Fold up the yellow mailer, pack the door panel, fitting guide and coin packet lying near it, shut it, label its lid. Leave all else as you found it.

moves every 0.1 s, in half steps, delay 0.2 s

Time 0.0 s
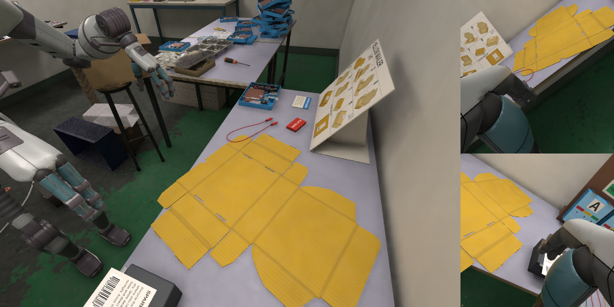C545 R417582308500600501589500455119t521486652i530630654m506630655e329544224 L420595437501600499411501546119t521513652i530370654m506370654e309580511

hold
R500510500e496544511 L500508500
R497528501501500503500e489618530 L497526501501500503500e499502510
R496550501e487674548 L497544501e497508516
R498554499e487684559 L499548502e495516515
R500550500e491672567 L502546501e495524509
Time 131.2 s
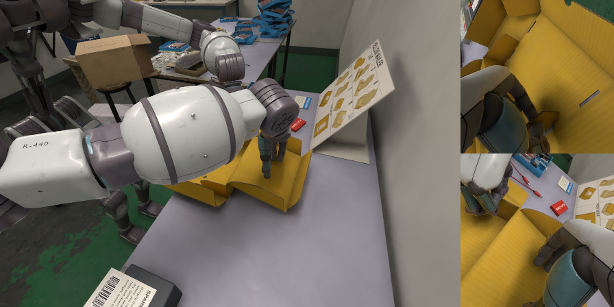C545 R526610353503599484543514589061t521517653i530599655m506599654e417547287 L504624391541591506536478591000t529453631i527433636m509444578e463570518

R437438499508500501500t500501500i500498500m500501500e452478451
R417460490515500499500t501509498i500494499m500497499e423498435 L504520501
R402476482522500499500t502522495i500486497m500492498e406512429
R395482480523498500500t500501500i500497500m500496500e399516432
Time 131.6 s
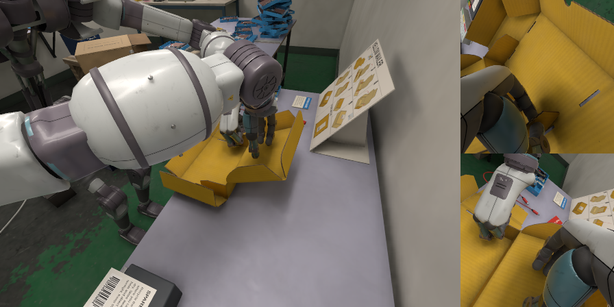C545 R514594354504599487542510590048t521524653i530591654m506593654e411540279 L504624391541591506536478591000t529453631i527433636m509444578e463570518

R395484480523498500500t499496502i500501501m500497501
R397484478522500499500t500502500i500498500m500499500
R403492470522500499500t501520495i500488497m500494498
R409498457524498498500t500501500i500501500m500499500
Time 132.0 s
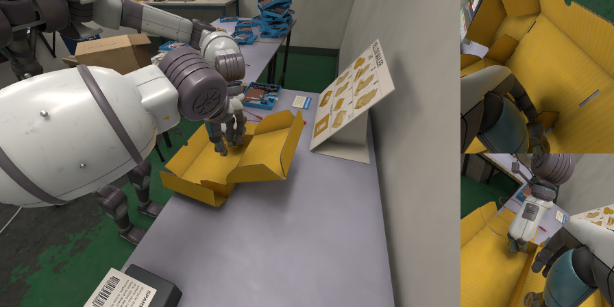C545 R492589351506600502542495591035t522530653i530585654m506587654e391542264 L504624391541591506536478591000t529453631i527433636m509444578e463570518

R422508438527498495500t499490502i500507502m500502501e380518462
R435520420528498493500e377520469
R446528407529500491500e381520477
R450532402529500489500
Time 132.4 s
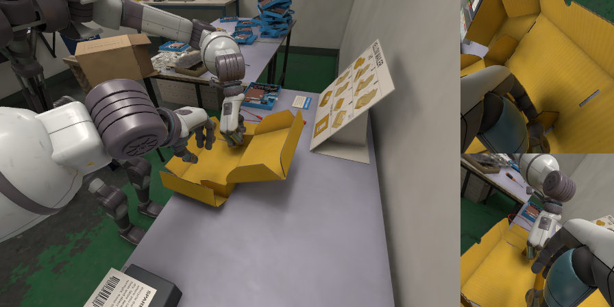C545 R474588341510598519541479589031t522533652i530585654m506586654e367546254 L504624391541591506536478591000t529453631i527433636m509444578e463570518

R456538404527500488500
R461542412527500488500
R473558438525500490500
R488578468524500492500e473542512
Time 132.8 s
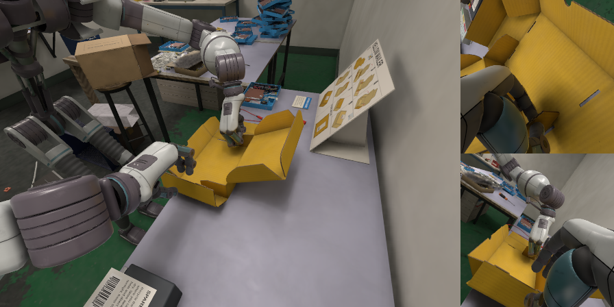C545 R464595320519590540537456582036t521530653i530586655m506586654e339552250 L504624391541591506536478591000t529453631i527433636m509444578e464571518

R500594494522500491500e494554517
R505600504520500490500e503564522
R504576506515500493500e504552518
R504538501
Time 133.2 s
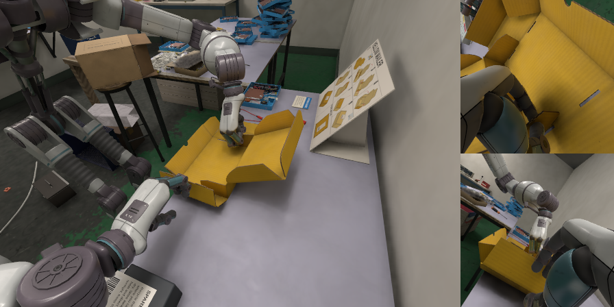C545 R463609317524582552534443574036t521530653i530586655m506586654e336559252 L504624391541591506536478591000t529453631i527433636m509444578e463570518

hold
hold
hold
hold
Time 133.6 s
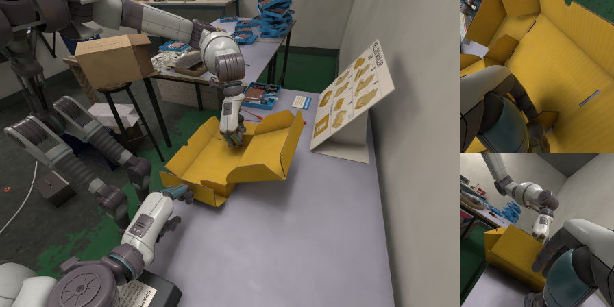C545 R463616318526579556533438571036t521530653i530586655m506586654e336566254 L504624391541591506536478591000t529453631i527433636m509444578e464570518

hold
R504502499
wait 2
R506502502
R516496521504500499500
R527490544508498496500
R533488556510498495500e522544521
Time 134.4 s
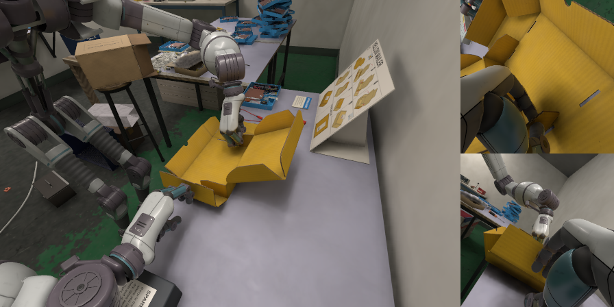C545 R463615318526579556533438571036t521530653i530586655m506586654e337566255 L504624391541591506536478591000t529453631i527433636m509444578e464570518

R533488556510500495500
R530490553510500495500
R529492551510500497500e520538520
R527494550e520540522
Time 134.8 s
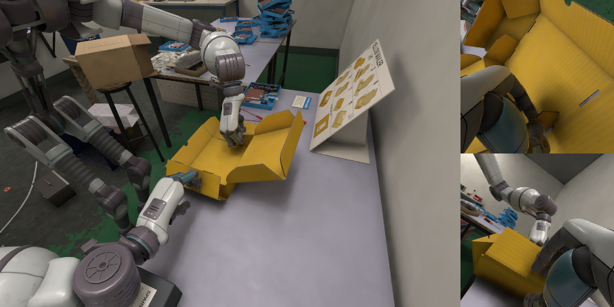C545 R469612330528574562530432567035t521530653i530585654m506586654e342574259 L504624391541591506536478591000t529453631i527433636m509444578e464570518

R528496548500502500500m500499500
R525496543493502502500
R521500537488500504500t500501500i500499500m500500501
R517504525480500510500t500502500m500501501
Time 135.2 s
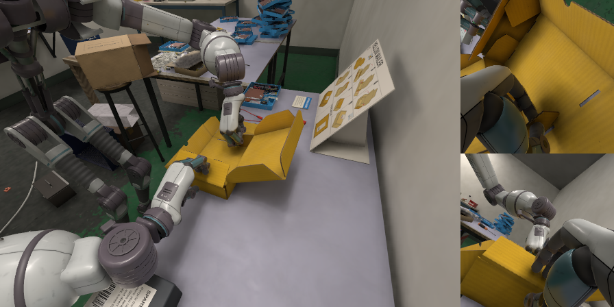C545 R473610339528571564530430565035t521530653i530586654m506586654e346580262 L504624391541591506536478591000t529453631i527433636m509444578e464570518

R512508519474500514500t501506499i500496499m500500501
R509510512469500516500t501506499e537442479
R509514510467500516500t500505499e540444482
R507516509467500516500e543446486
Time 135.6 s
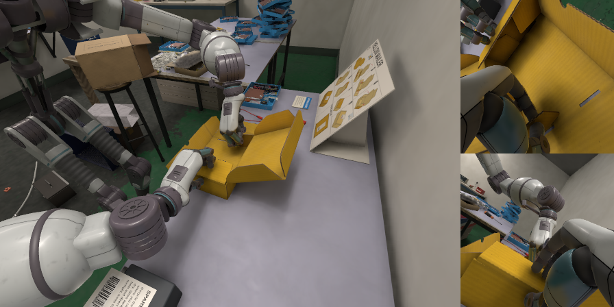C545 R476611345523582552534443575032t521531653i530583654m506584653e354571259 L504624391541591506536478591000t529453631i527433636m509444578e464570518

R507520509466500518500e546452491
R508524507466500518500t500504500e550456497
R509530505469500516500e549464500
R506530502479500512500m500501501
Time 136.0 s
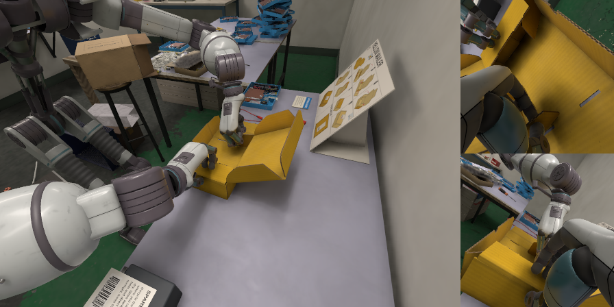C545 R476611346516593534538463585030t521533652i530582653m506584653e360563257 L504624391542591506536478591000t529453631i527433636m509444578e464571518

Rt500505499i500499501m500500501
Rt500507499i500498501
Rt500508499m500499501
Rt500508498i500497500
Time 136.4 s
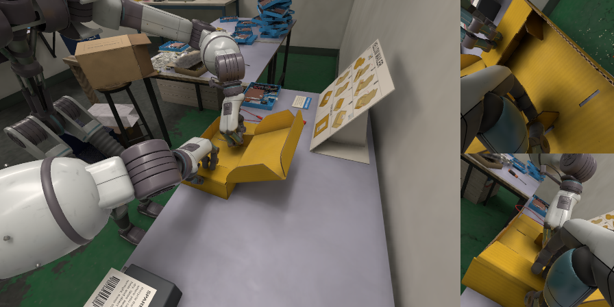C545 R476612346510597521540477589029t522532653i530582653m506583653e366557257 L504624391542591506536478591000t529453631i527433636m509444578e464571518

R502532494503500499500t500504499i500499500m500500501
R500534489512500496500t500499500i500503501m500503501
R496532486517500493500t500495500i500506501m499505501
R496530486515500493500t500497500i500503501m499501501
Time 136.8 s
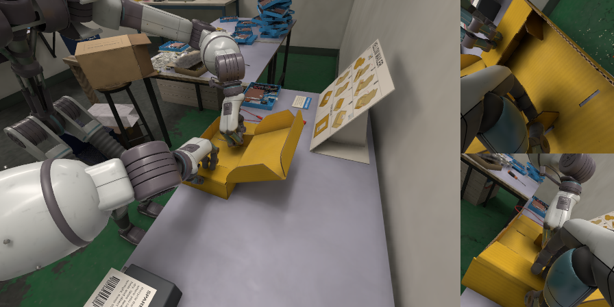C545 R476612346512596525540472588029t522533653i530582654m506584653e363560257 L504624391541591506536478591000t529453631i527433636m509444578e464571518

R500520494512500496500
R504508501507500498500m500497501
Rm500497501
R504506501499500502500
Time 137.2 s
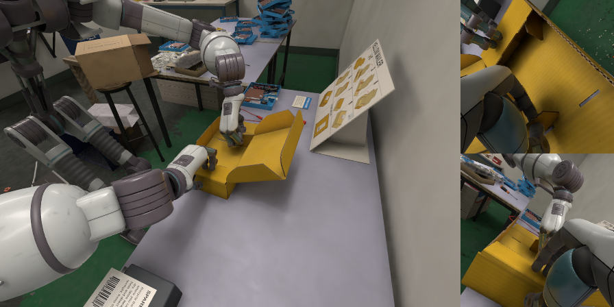C545 R476613344517592536538460584037t522530653i530586655m506588654e358564257 L504624391541591506536478591000t529453631i527433636m509444578e463571518

hold
Rm500500501
hold
Rm500500501
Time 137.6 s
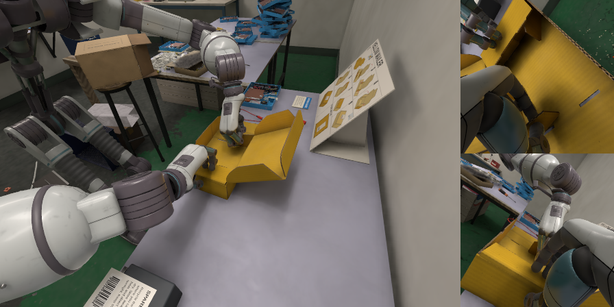C545 R476612345517591537538459583035t522530653i530586655m506585654e358565257 L504624391541591506536478591000t529453631i527433636m509444578e464570518

R504510499i500498500
R506512502489500507500t500501500m500499500
R506516506479500512500t500505499i500496499m500498499
R508520507474500514500
R506524506474500514500e542466500
R506528502481500510500
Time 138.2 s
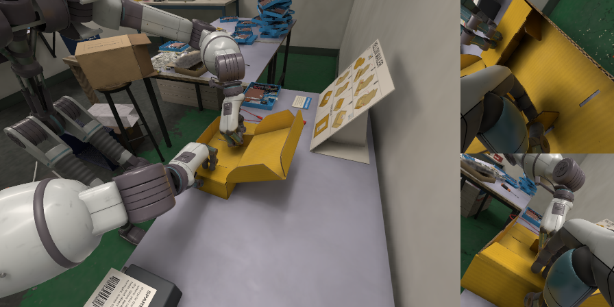C545 R476612346515594531539465586032t522532653i530583654m506584653e361562257 L504624391542591506536478591000t529453631i527433636m509444578e464570518

Rt500505499i500498500
Rt500506499i500497500
Rt500507499m500499501
R501530496
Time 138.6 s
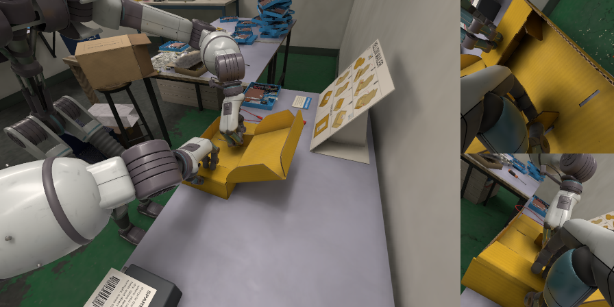C545 R477612346510597521540476589031t522532653i530583654m506583653e366557257 L504624391542591506536478591000t529453631i527433636m509444578e464570518

R501530492502500501500t500504499i500499500m500500501
R498532489512500496500t500499500i500502500m500503501
R495532485517500493500t500496501i500505501m500505502
R496528486517500493500t500497501i500502501m500501502
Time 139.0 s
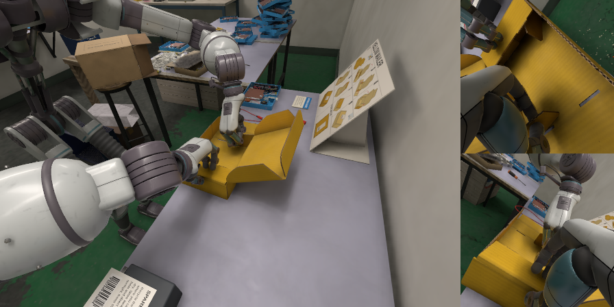C545 R477612346511597523540474588030t522532653i530583654m506584653e365558257 L504624391541591506536478591000t529453631i527433636m509444578e463570518

R498518493511500498500
R503508499504500499500m499497502
R504500501502500501500i500498500
R504496501502500501500m500497501
